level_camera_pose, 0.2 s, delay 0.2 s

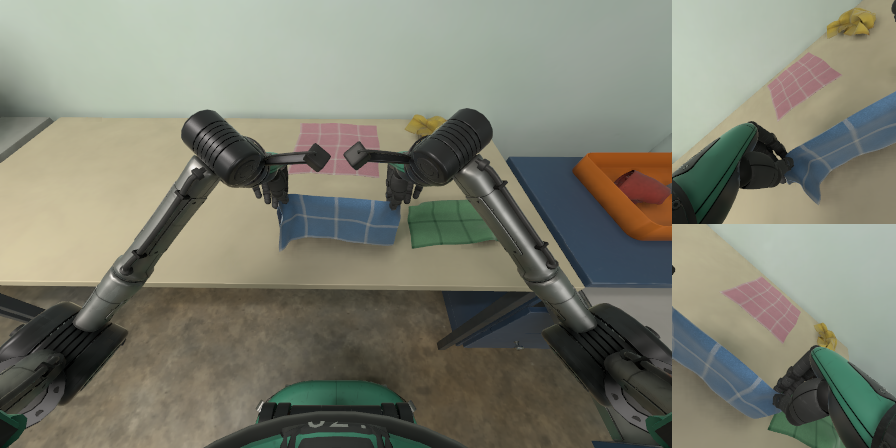R 113 360 335, 0 100 -1, 1 1 100, 0, tips 15 36 123, 21 47 124, 4 47 126, -13 47 121, -28 49 109. L -108 360 333, 0 100 -1, -1 -1 -100, 0, tips 21 -53 121, 18 -64 124, 5 -37 119, -12 -50 122, -28 -53 110. Base. Head 0 45. Camera 1284, 0 79 61, 100 0 0
R528590334500600499501501600000t500500500i500500500m500500500r500500500l500500500 L473590333500600499499499400000t500500500i500500500m500500500r500500500l500500500 B500500500 E500500

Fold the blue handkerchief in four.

R528596337500600496501504600000t506541476i496476486m502487492 L473596336500600496499496400000t500468477i502522492m500502498r500499500
